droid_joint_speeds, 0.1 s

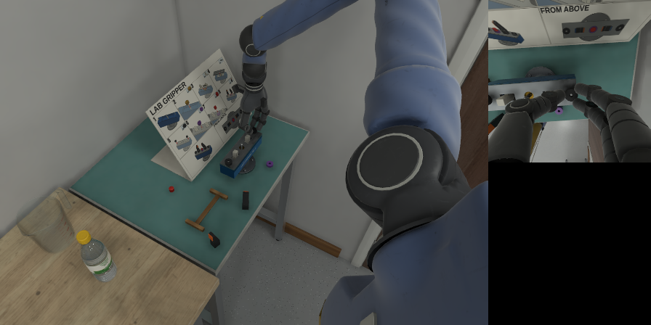R joints 51 111 -94 99 -48 6 -149, 228 -916 118, -1 0 -100, -66 -75 1, 14, tips 0 -19 176, 15 18 178, -15 17 177. Torso joints 914. Base. Camera 313 60 1071, -4 -65 -76, -100 5 0

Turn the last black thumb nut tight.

[0.37, -0.02, -0.20, -0.06, -0.19, -0.05, 1.73, 0.94, 0.000, -0.010, 0.000, 0.000, -0.015, 0.000, 0.000, 0.009, 0.006, 0.009, 0.000, 0.000, 0.00]
